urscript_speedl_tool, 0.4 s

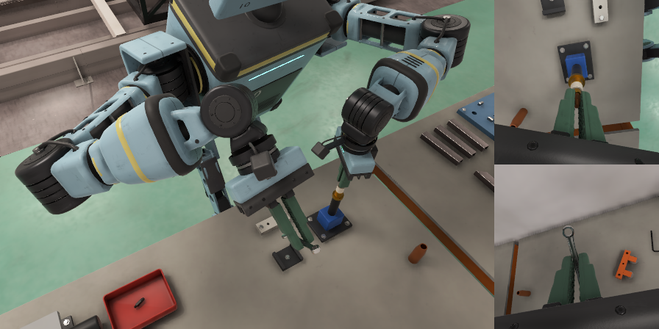R 84 482 261, 49 65 -58, -84 16 -52, 8. L 230 678 513, 0 100 0, -12 0 99, 7. Base. Camera 1691, 1 77 63, 100 -2 0

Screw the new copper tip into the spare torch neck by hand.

speedl(in_tool([0.000, 0.000, 0.000, 0.00, 0.00, 0.00]), a=5) # right
rq_move(255) # right
speedl(in_tool([-0.001, 0.000, 0.000, 0.00, 0.01, 2.00]), a=5) # left
rq_move(255) # left
set_base([0.000, 0.000, 0.000])
